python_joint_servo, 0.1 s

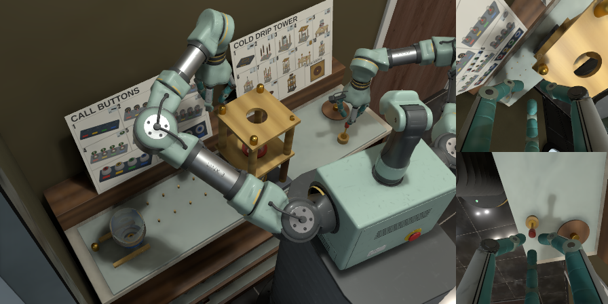R joints 103 50 -111 118 -115 91 -109, 433 -248 139, 0 0 -100, 84 -54 0, 25, tips 0 -21 146, 18 10 147, -18 10 146. L joints 122 43 -91 98 -119 139 -90, 453 240 405, 2 4 -100, -9 -99 -5, 33, tips 0 24 146, 21 -12 146, -21 -12 146. Torso joints 331. Base. Camera -392 571 1345, 56 -25 -79, -41 -91 0
right.servo_j([1.801, 0.880, -1.945, 2.055, -2.001, 1.587, -1.899])
right.gripper.move(0.025)
right.move_thumb(0.000, -0.021, 0.146)
right.move_index(0.018, 0.010, 0.147)
right.move_middle(-0.018, 0.010, 0.146)
left.servo_j([2.128, 0.744, -1.582, 1.703, -2.078, 2.432, -1.579])
left.gripper.move(0.033)
left.move_thumb(0.000, 0.024, 0.146)
left.move_index(0.021, -0.012, 0.146)
left.move_middle(-0.021, -0.012, 0.146)
torso.move(0.331)
base.move(0.000, 0.000, 0.000)

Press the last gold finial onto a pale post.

right.servo_j([1.800, 0.879, -1.945, 2.053, -2.000, 1.587, -1.900])
right.move_thumb(0.000, -0.021, 0.147)
right.move_index(0.017, 0.010, 0.146)
right.move_middle(-0.018, 0.011, 0.147)
left.servo_j([2.119, 0.932, -1.659, 1.798, -2.101, 2.373, -1.743])
